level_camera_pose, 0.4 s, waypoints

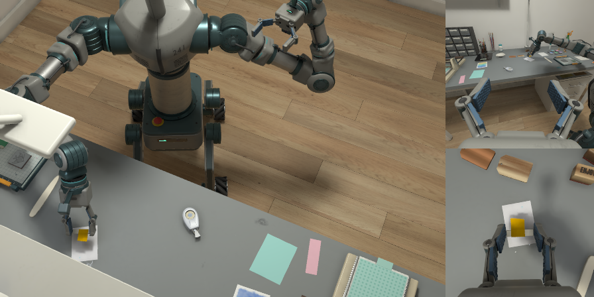R -371 1305 601, 0 85 -52, -100 1 1, 49. L 134 1106 1093, -60 7 -80, -79 6 60, 96. Base. Camera 1361, 0 84 55, 100 0 0
R407826400500585448400501501049 L533776523440507420421506560096 B500500500

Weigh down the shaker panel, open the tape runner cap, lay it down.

R407832397500585448400501501040
